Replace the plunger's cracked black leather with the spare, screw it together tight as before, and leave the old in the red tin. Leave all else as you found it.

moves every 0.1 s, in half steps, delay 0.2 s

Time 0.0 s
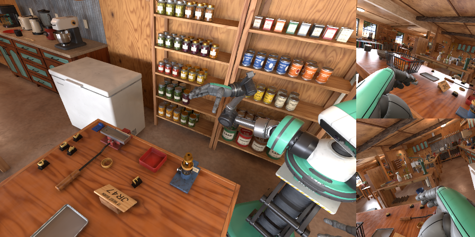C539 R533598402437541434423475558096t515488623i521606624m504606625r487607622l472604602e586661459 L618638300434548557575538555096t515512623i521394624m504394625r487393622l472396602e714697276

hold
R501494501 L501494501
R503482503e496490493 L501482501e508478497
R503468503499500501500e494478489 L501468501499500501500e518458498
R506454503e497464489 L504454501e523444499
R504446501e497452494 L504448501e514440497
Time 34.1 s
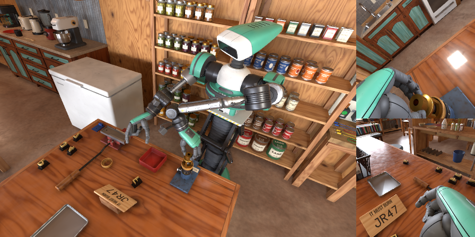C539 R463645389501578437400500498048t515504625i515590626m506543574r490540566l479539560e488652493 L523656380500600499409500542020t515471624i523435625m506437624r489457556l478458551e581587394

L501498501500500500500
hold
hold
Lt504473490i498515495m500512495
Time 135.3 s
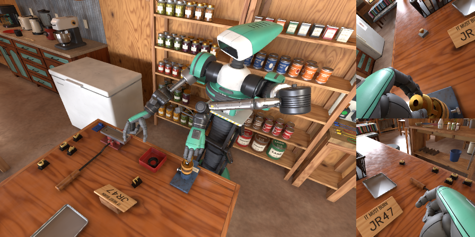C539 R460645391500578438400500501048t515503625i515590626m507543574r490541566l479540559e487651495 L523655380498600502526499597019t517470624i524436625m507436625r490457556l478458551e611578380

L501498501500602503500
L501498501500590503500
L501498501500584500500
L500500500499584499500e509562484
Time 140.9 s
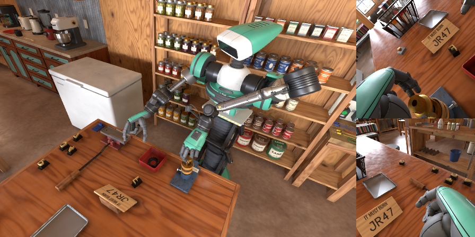C539 R460645391500578438400500501048t515503625i515590626m507543574r490541566l479540559e487651495 L523656380500600500562500578040t515481624i524426625m506426625r490460566l479461560e611566387

L500500503501382499500e421564503
L501504501503382497500
L503504500504382498500
L501504501503384500500e433546528
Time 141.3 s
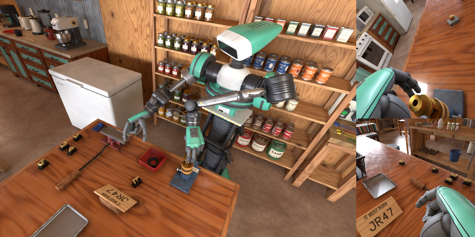C539 R460645391500578438400500501048t515503625i515590626m507543574r490541566l479540559e487651495 L523655380499600499476501597040t515481624i524426625m506426625r490460566l479461560e595575389

L501502501501384501500
L500500503500394500500e454542523
L501500501500432500500
L500500500500474500500
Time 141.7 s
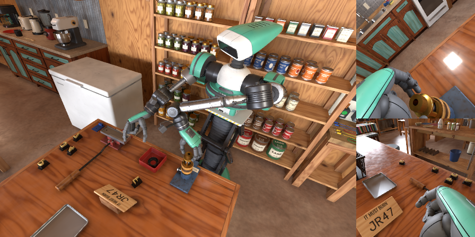C539 R460645391500578438400500501048t515503625i515590626m507543574r490541566l479540559e487651495 L523656380500600500418500558040t515481624i524426625m506426625r490460566l479461560e582585394

hold
hold
hold
L500498500t500494500i500506500m500505500
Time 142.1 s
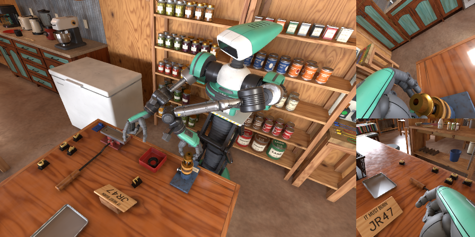C539 R460645391500578438400500501048t515503625i515590626m507543574r490541566l479540559e487651495 L523656380500600500402500521040t515481624i524426625m506426625r490460566l479461560e578589395

Lt500489500i500511500m500511500
Lt500489500i500512500m500511500
Lt500490500i500505500
Lt500501500i499501500m501500500
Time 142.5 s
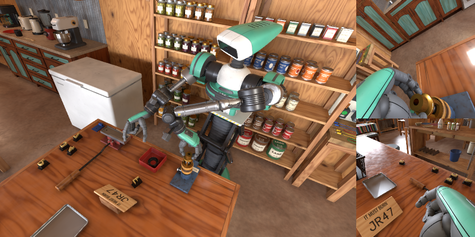C539 R460645391500578438400500501048t515503625i515590626m507543574r490541566l479540559e487651495 L523656380500600500402500521026t515474624i524433625m506434625r490460566l479461560e578589395

Lt502485495i498508497m500506497r500500499l500499498
Lt503472489i497515495m499513494r500500497l500500497
Lt503474490
L500498500500528500500t504474490i498515495r500500497l501500497
L500498500500572500500t505471488i498517494m500514494r500500497
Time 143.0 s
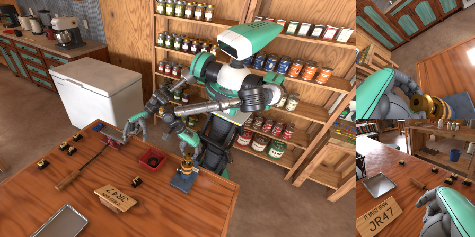C539 R460645391500578438400500501048t515503625i515590626m507543574r490541566l479540559e487651495 L523656380500600500402500521022t514472624i524435625m506436625r490460565l479461559e578589395

L500498500500604500500t504473490i498516495m500512495l501499498e543452483
L499498499499616501500t503471489i498517494m500513494r500500497l500500498
L499498499500618500500t503468486i497520493m499515493l500500498
L497498500500618500500t503466485r500499497l500500498e578480458
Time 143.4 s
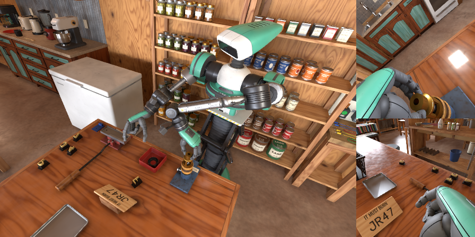C539 R460645391500578438400500501048t515503625i515590626m507543574r490541566l479540559e487651495 L523656380500600500414500550020t515471624i524435625m506437624r490460561l479461555e583584393

L496498499500618500500l500499498
L497498500499618501500i498521492e592490460
L497498500499616501500m501515493r499499499l500499499
L496498502499616501500e599506467
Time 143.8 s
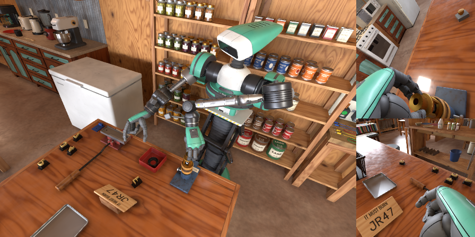C539 R460645391500578438400500501048t515503625i515590626m507543574r490541566l479540559e487651495 L524656380501600500477500597019t515470624i523434626m505437624r491459558l479460553e598578386

L496498502500616500500
L497498503500614500500i497520493r500499499l500499499e587522477
L496498504500606500500
L497498506500594500500
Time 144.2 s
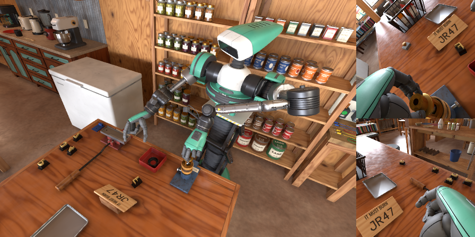C539 R460645391500578438400500501048t515503625i515590626m507543574r490541566l479540559e487651495 L524656379501600500563500577019t514470624i524435625m506437625r490458557l478459552e617579379

L499498504501584501500
L497498506501580501500
L497498506500580500500e511578480
L499498504500580500500e498598479
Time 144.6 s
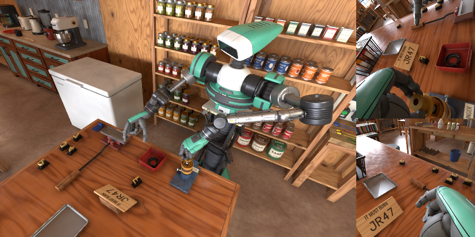C539 R460645391500578438400500501048t515503625i515590626m507543574r490541566l479540559e487651495 L523656379501600499598499520019t514470624i524435625m506437625r490458556l478458551e628585376

L502500504501590499500e475604485
L502502504503604497500
L502502507503614497500
L503502506501618499500
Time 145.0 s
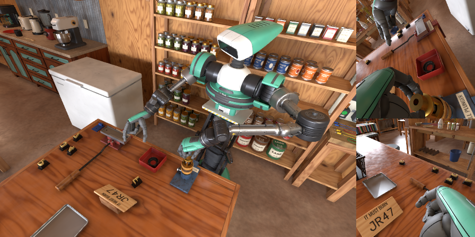C539 R460645391500578438400500501048t515503625i515590626m507543574r490541566l479540559e487650495 L523656379500600499593499464019t514470624i524435626m506437625r490458556l478458551e628601372

L504502507501618499500e390512523
L504502507500618497500e379496535
L504502507500618497500e381486548
L506502505499618499500t507466485r500499500e383488555
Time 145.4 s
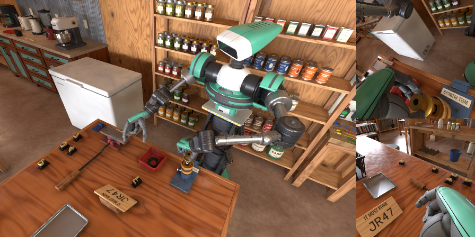C539 R460645391500578438400500501048t515503625i515590626m507543574r490541566l479540559e487651495 L522656379499600500539500408019t514471624i524436625m506437625r490458556l478458551e610609374

L507502504497610497500e403490557
L506502505497598497500e421474555
L507500504497584497500e439456547
L507500501497556497500e463458534
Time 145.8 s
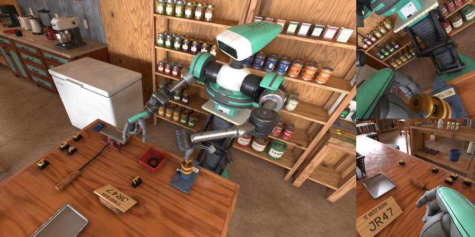C539 R460645391500578438400500501048t515503625i515590626m507543574r490541566l479540559e487651495 L522656380498600501461500408019t515471624i524436625m506438624r490457556l478458551e587607384

Lt504464484m499512494
hold
hold
hold
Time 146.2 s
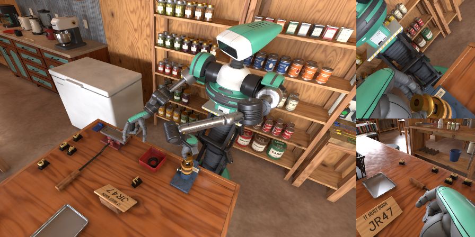C539 R460645391500578438400500501048t515503625i515590626m507543574r490541566l479540559e487651495 L522656380499600500428500431019t516472624i524436625m506439624r490457556l478458551e579600391

L506500500t502479493i498510496m500507497
Lt500498500i500501500m500501500
Lt500501500i500499500m500499500
Lt500501500i500498500m500498500
Lt501500499i500498500m500497500
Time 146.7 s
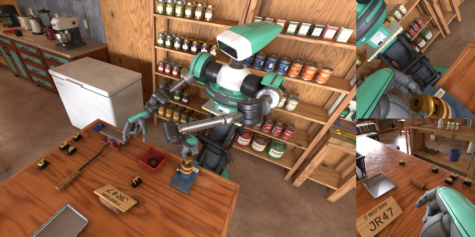C539 R460645391500578438400500501048t515503625i515590626m507543574r490541566l479540559e487651495 L522656380499600500428500431021t516473624i524436625m505439624r490457556l478458551e579600392

Lt501501499i500497500m500497500
Lt501505499i500493500m500492500r500501502l500501501
Lt501507500i500492500m501491501r500500504l501502505
Lt500505501m501492501r500501503l500501504
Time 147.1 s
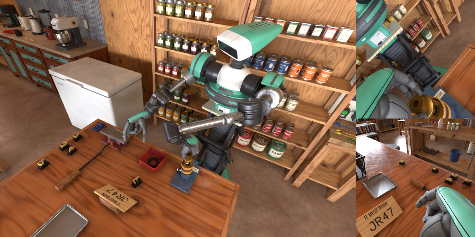C539 R460645391500578438400500501048t515503625i515590626m507543574r490541566l479540559e487651495 L523656380500600500428500430026t515476624i524434625m505436624r490457556l478458551e579600391

Lt499501501r500502506l501502504
L500498500500480500500l501502503
L500500500500438500500r500500503l501501503
L501500499500400500500t500499500r500500502e568496448
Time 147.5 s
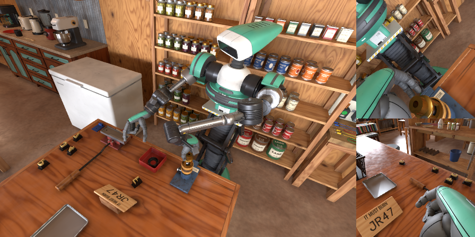C539 R460645391500578438400500501048t515503625i515590626m507543574r490541566l479540559e487651495 L523656380500600500428500430041t516482624i524426625m506426625r490459561l478460555e579600391

L503500497501384501500r500500502l500500501
L503498497501382501500l500500501e610484438
L501498499501382501500l500500501
L500496500500382503500e620468462
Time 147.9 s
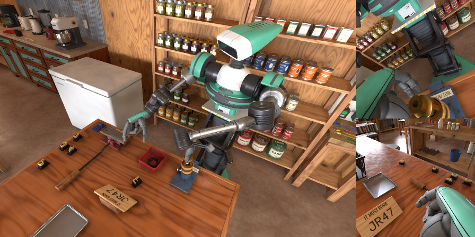C539 R460645391500578438400500501048t515503625i515590626m507543574r490541566l479540559e487651495 L523656380501600499477499403040t515481624i524426625m506426625r490459565l479461558e590600383

L499496501502382504500
L500496500502382504500e601454488
L500496500502382504500
L499496501500388503500e556416519
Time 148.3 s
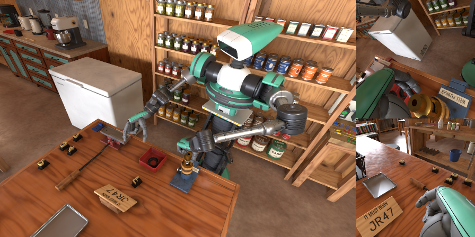C539 R460645391500578438400500501048t515503625i515590626m507543574r490541566l479540559e487651495 L523656380501600499555499417040t515481624i524425625m506426625r490459566l479461559e613594375

L499496504500400503500
L497496506500410503500e478370564
L499496504500424503500e457380575
L500496500499440501500e464418559
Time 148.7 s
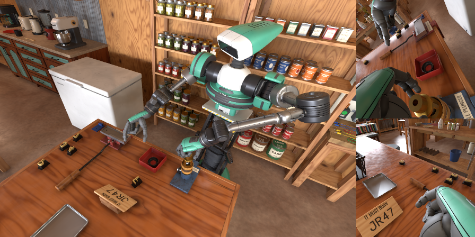C539 R460645391500578438400500501048t515503625i515590626m507543574r490541566l479540559e487651495 L523656380501600500596499471040t515481624i524425625m506426625r490459566l479461559e624579378

L501498501500450500500e476460535
L503500500503452500500e480476522
L501500499501450501500e482486516
L497498500500434500500e482502502
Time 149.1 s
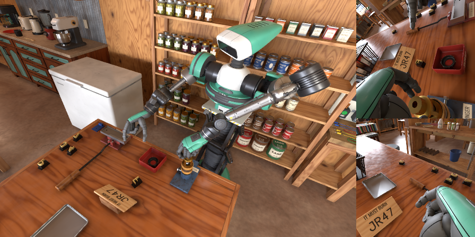C539 R460645391500578438400500501048t515503625i515590626m507543574r490541566l479540559e487651495 L523656380500600500597500524040t515481624i524425625m506426625r490459566l479461559e618562389

L497500503500412500500e477528484
L496500502501394501500e464548471
L499500499501386501500e447562472
L501500499500382500500
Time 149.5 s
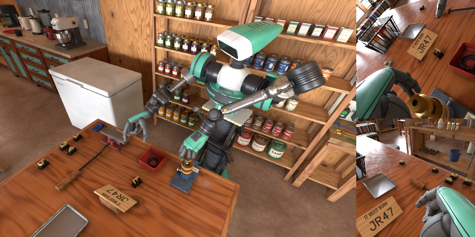C539 R460645391500578438400500501048t515503625i515590626m507543574r490541566l479540559e487651495 L523656380501600500582499558040t515481624i524425625m506426625r490459566l479461559e614563390

L501502501501382499500
L499500504501382499500e409532524
L499502504503382500500
L501502501503382500500
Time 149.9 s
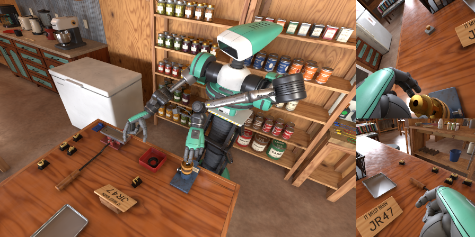C539 R460645391500578438400500501048t515503625i515590626m507543574r490541566l479540559e487651495 L523656379499600500507500600040t515481624i524425625m506426625r490459566l479461559e601571388

L503504500503382500500e432546526
L503502500501382499500
L501502501501384499500
L500500503501412499500
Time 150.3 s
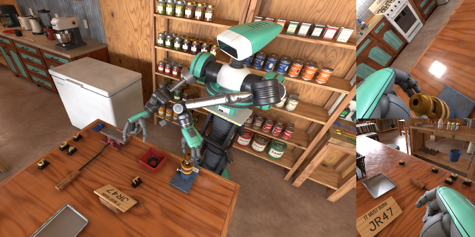C539 R460645391500578438400500501048t515503625i515590626m507543574r490541566l479540559e487651495 L523656380499600500432500573040t515481624i524425625m506426625r490459566l479461559e585580393

L501500501500456500500
hold
hold
hold
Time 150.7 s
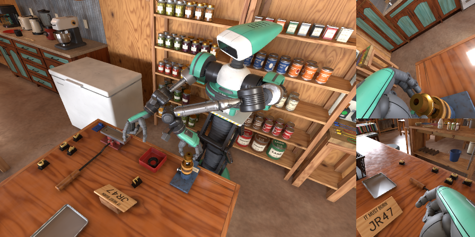C539 R460645391500578438400500501048t515503625i515590626m507543574r490541566l479540559e487651495 L523656380501600500403501523040t515481624i524425625m506426625r490459566l479461559e578589395

Lt500496500i500503500m500503500
Lt500491500i500509500m500509500
Lt500488500i500512500m500512500
Lt500489500i499512500m500511500
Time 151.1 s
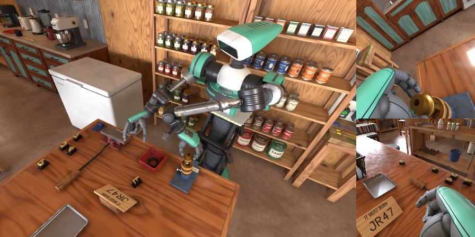C539 R460645391500578438400500501048t515503625i515590626m507543574r490541566l479540559e487651495 L523656380500600500402500521040t515481624i524426625m506426625r490459566l479461559e578589395

Lt501491498i499504499m500503499r500500499l500499500
Lt502477491i498510496m500507495r500500497l500499498
L500500500500510500500t504464483i497517493m499513492l501500497e500490503
L500500500500548500500i497518493r500500497l501499497e516470498
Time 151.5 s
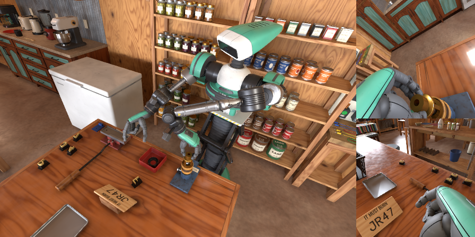C539 R460645391500578438400500501048t515503625i515590626m507543574r490541566l479540559e487651495 L523656380500600500402500522022t515473625i524435626m506437626r490459565l479461559e578589395

L500498500500590500500t504467486i497519493m500514494r500500497l501499498
L501498499500612500500t503475491i498516495m501511496r500500497l500500498
L501498499500618500500t503471488i498519494m500513495r500500497l500500498
L499498499500618500500t504467486i498520493m499515494l500500498e575472461
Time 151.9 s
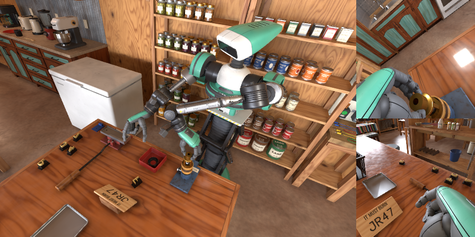C539 R460645391500578438400500501048t515503625i515590626m507543574r490541566l479540559e487651495 L523656380500600500414500550019t515469624i523434625m505437624r490459562l479460556e581584395

L496498499500616500500t504464483i497522492m499516493r500499497l500499498
L497496500500616500500t505464483l500499498
L497496500499616501500e594486464
L497496500499616501500r499499499l500499499
